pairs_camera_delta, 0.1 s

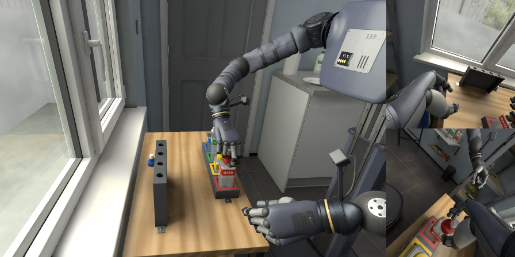R 119 101 747, -4 90 44, 30 43 -85, 44, tips 15 17 124, 24 76 126, 7 77 125, -10 40 66, -22 39 60. L 139 180 505, -38 18 91, 90 -17 41, 16, tips 15 -25 124, 15 -69 125, 6 -43 74, -10 -40 66, -22 -39 60. Camera 556, 3 -90 -44

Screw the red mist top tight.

R: position x=+1 y=-1 z=+0 rotation rx=+0.9 ry=-22.0 rz=-10.8 thumb thumb_x=+0 thumb_y=+0 thumb_z=+0 index index_x=+0 index_y=+0 index_z=+0 middle middle_x=+0 middle_y=+0 middle_z=+0 ring ring_x=+0 ring_y=+0 ring_z=+0 little little_x=+0 little_y=+0 little_z=+0 | L: position x=+0 y=+0 z=+0 grip=-1 thumb thumb_x=+0 thumb_y=+0 thumb_z=+0 index index_x=+0 index_y=+1 index_z=+0 middle middle_x=+0 middle_y=+0 middle_z=+0 ring ring_x=+0 ring_y=+0 ring_z=+0 little little_x=+1 little_y=+0 little_z=-1
